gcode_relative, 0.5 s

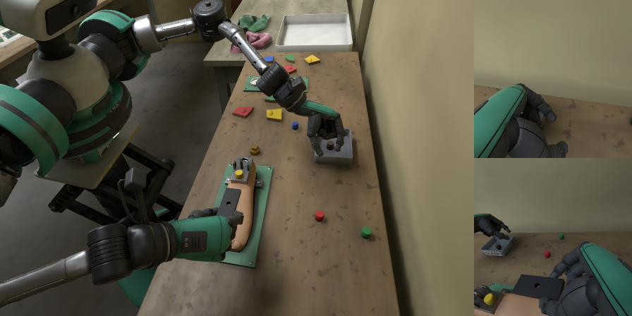R 488 -231 145, 2 77 -64, 100 -2 0, 14, tips 15 27 124, 15 67 125, 6 45 62, -10 43 56, -22 42 51. L 685 21 101, 24 -49 -84, -88 -48 3, 19, tips 15 -23 124, 15 -70 125, 6 -44 74, -10 -40 66, -21 -39 59. Base. Camera 626 -513 595, -23 68 -70, 97 22 -11

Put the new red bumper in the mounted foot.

T1 G91 G1 X0.0 Y0.0 Z0.0 A0.0 B0.0 C0.0 S0.5
T2 G91 G1 X-18.1 Y-100.7 Z-21.1 A-9.0 B-5.5 C-10.6 S18.3
